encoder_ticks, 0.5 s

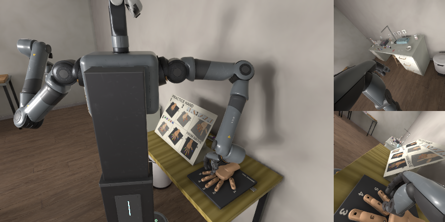R joints -3 92 -120 116 85 69 -35, -19 -401 54, 8 3 -100, 95 29 8, 22, tips 17 27 123, 25 66 124, 6 66 124, -13 40 66. L joints -6 42 46 140 63 -110 9, 374 450 441, 0 0 -100, -100 0 0, 96, tips 17 13 122, 29 -106 123, 6 -107 125, -18 -107 121. Torso joints 808. Base. Camera -716 -105 716, 91 -9 -42, -10 -99 0
2018,3098,687,3373,3015,2831,1651,22,17,27,123,25,66,124,6,66,124,-13,40,66,1983,2528,2570,3637,2767,798,2156,96,17,13,122,29,-106,123,6,-107,125,-18,-107,121,808,0,0,2048

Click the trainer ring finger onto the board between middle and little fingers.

2000,3058,695,3400,3091,2799,1565,22,17,27,123,25,66,124,6,67,125,-13,40,67,1984,2529,2569,3638,2767,797,2156,96,17,13,122,29,-106,123,6,-107,125,-18,-107,121,808,0,0,2048
